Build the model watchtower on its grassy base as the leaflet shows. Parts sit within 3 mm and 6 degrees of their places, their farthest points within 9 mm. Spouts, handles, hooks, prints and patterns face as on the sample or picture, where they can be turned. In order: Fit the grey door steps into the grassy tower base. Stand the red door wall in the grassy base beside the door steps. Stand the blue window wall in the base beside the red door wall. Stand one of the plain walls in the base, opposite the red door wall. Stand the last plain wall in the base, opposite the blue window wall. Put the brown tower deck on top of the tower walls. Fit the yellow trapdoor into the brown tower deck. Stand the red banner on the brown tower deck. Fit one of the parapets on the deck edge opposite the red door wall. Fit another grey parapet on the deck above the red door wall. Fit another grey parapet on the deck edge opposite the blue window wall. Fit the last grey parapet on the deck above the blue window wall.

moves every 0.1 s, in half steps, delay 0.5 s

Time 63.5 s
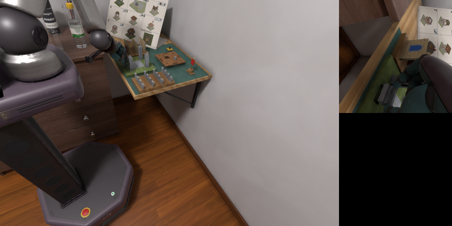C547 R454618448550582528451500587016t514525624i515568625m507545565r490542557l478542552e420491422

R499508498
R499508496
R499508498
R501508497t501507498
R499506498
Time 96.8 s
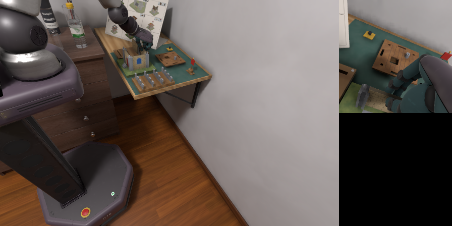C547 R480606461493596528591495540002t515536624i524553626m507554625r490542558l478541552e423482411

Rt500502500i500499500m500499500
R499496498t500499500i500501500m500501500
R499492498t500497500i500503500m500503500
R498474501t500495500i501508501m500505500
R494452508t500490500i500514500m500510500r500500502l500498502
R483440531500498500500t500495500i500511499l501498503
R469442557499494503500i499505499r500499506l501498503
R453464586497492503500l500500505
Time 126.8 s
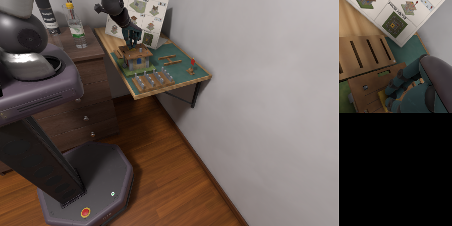C547 R464600457502600500539500592003t515535624i524552625m506555625r490542558l478541553e435473390

R499492496t500497500i500503500m500503500l500500501
R501474497t500495500i500505500m500505500
R501456497t500494500i500512500m500507500r500500502l500500502
R506448498t500497500i500509500
R516454497500502500500t501500500r501497504l501498503
R545470495501510502500t500501500i500501500r500499503l501499503
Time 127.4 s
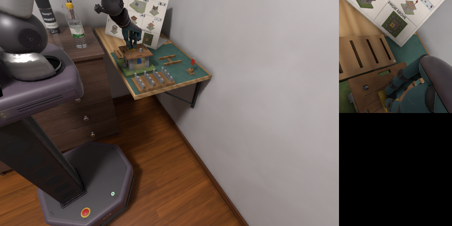C547 R464600457502600499540500592006t515534624i524553625m506556625r490542558l478541553e434473390

R578482493502518506500
R609492491503524508500r500500502
R628496491503528508500r500500502l500500502
R638500489503530508500m501500500r500500502
R640502489503532508500r500500502
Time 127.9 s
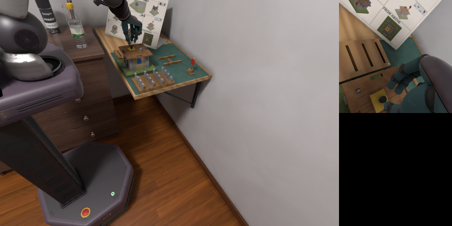C547 R467592457502600500541500591018t515530624i524563625m506563625r490540561l478540556e435471382

R640506489503532508500r500500502
R640508489503532508500l501499501
R638510489504532507500r500499501e575544496
R638512489504532507500e573548496
R637514487504532507500e570552502
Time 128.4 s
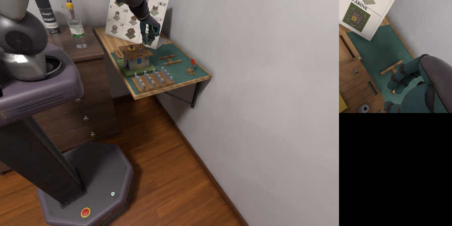C547 R492591456496600501558502581018t515530624i524563625m506563625r490541564l478540559e449475379

R637518487504530507500
R637524487504530505500
R630530490506528504500
R605536492505524503500
R575538491503518503500
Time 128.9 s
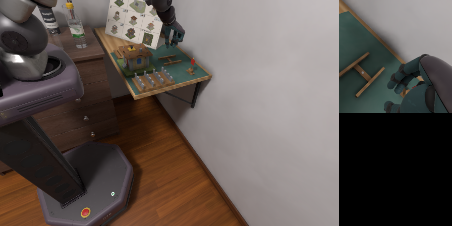C547 R520594454491599505575504566018t515530624i524563625m507563625r490540566l479539560e465484378

R542528494
hold
hold
R499500498
hold
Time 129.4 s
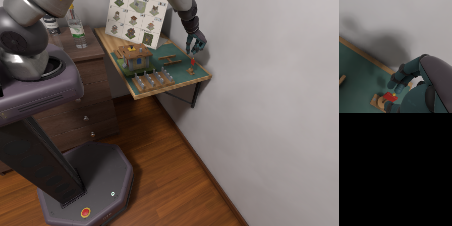C547 R545600453488599510586505551018t515530624i524563625m507563625r490540566l479539560e477497380

hold
R497516499500502500500t500505500i500495500m500495500
R497532499
R497542499i500495500m500495500
R497542499t500504500i500495500m500495500
R497532499t500504500i500495500m500495500
R499520498502502499500t500504500i500494500m500495500
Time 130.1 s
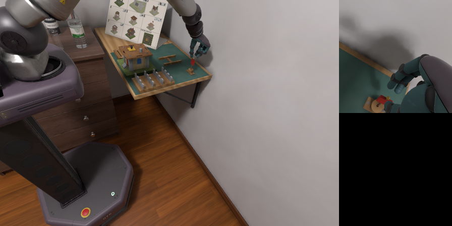C547 R547602452488599510587506550018t515530624i524563625m507563625r490540566l479539560e478499381

Rt500504500i500495500m500495500
Rt500504499i499498499m499499499
R497500499t501508497i499498498m499498498r500500497l500500497
Rl501500497
Rt501509497i499495498m500495498r500500497
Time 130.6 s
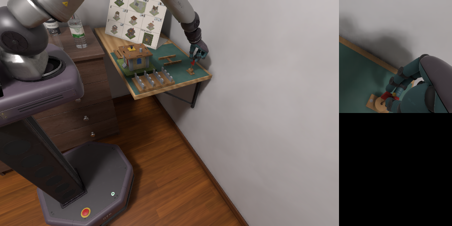C547 R547610452488599510587506549003t515537624i524555626m507555625r490540566l479539560e480502384

Rt501508498i499494499r500500497l501501497
R499490498
R499476498
R493454498r500501497l500500498
R482434498
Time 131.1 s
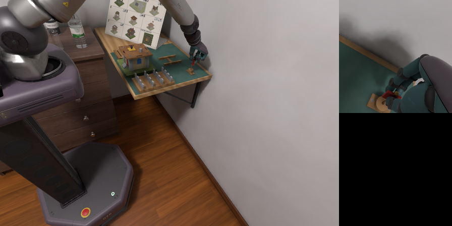C547 R547611452488599511587505548001t515538624i524555625m506554625r490540563l479539557e480503384

R460420499
R432418500i499496498r500501499l500501499
R405424500502502499500
R386434501501502497500
R375446500503502497500r500501499
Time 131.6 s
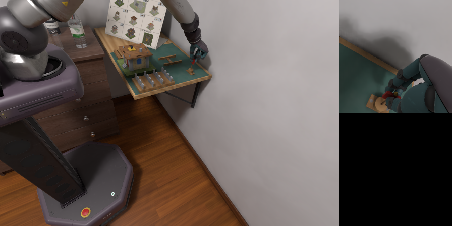C547 R546607452488599511587505548001t515537625i524553626m507554625r490540560l479540554e478499382

R373456499503502497500
R371462499
R369466500501504497500
R367470501501504497500
R367476501
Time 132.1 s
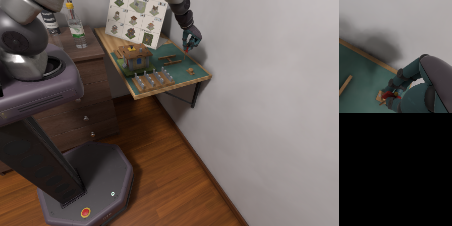C547 R530591453489599512588504548001t515537625i524553625m507554625r490541558l478541553e461483382

R369480500503502497500
R368484498503502497500e391476495
R382490500e403482493
R404496499502502499500
R436502498
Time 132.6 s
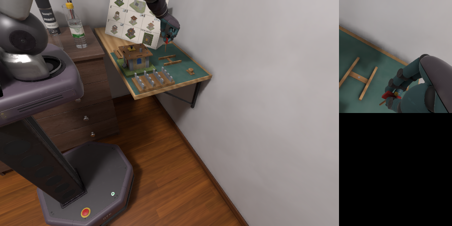C547 R506585453492599514589501546001t515537625i524553625m507554625r490542558l478541552e442474385

R464502500
hold
hold
hold
hold
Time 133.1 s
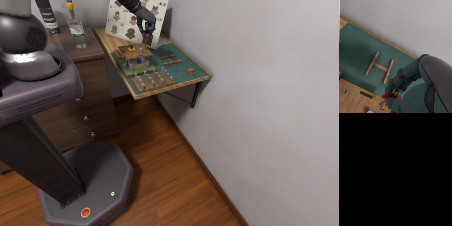C547 R480582454494599516590498544001t515537625i524553625m507554625r490542558l478541552e418469385

R501504497498500501500
R501508497496498501500
R501510497
R501510497
R501510496
R499508496
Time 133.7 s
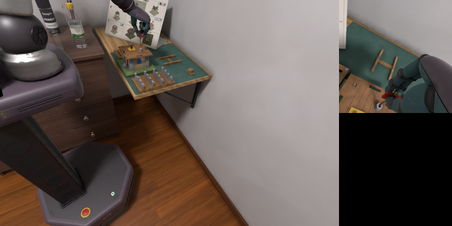C547 R477582454494599516590499544001t515537625i524553625m507554625r490542558l478541552e416469385

R499506496t502509497
hold
hold
hold
R499508498t502511497i498495499m499495498
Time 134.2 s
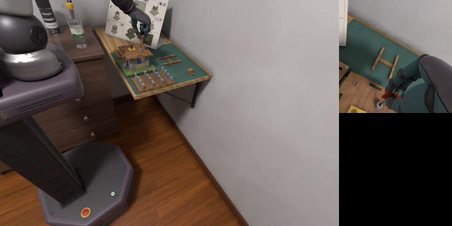C547 R477585454493599514589500545001t515537625i524553625m507554625r490542558l478541552e417469387

R499514498t502514495i498493498m499493497l500501499
R499522498500498500500t502515495r499501499
R501522496
R501518496500498500500r500501499l500500499
hold
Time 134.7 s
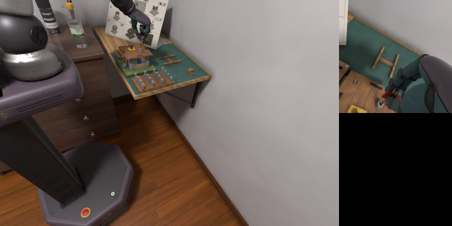C547 R477585454493599514589500545001t515538624i524553626m507554625r490542558l478541552e417470388

hold
hold
R501504496500500500500t501511497i498494498m500495498
R501500496t500504499i499498499m500498499
R501498496t500499500i500501500m500501500
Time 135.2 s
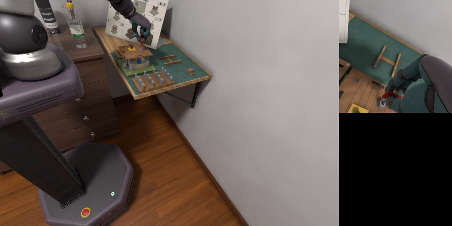C547 R477588454493599514589500546000t515538624i524553626m506553625r490543557l478542551e416471391

R499496498t500497500i500503500m500503500
R499482498t500495500i500505500m500505500
R499464498t500491499i500512499m500510499r500498503l501499504
R501444497t500495500i500508500m500508500r500499503l500499503
R503436495m500504500r500498507l501498506
R504448486497500499500l500499503
R508472474495498497500t500501500i500499500r500500504l500500503
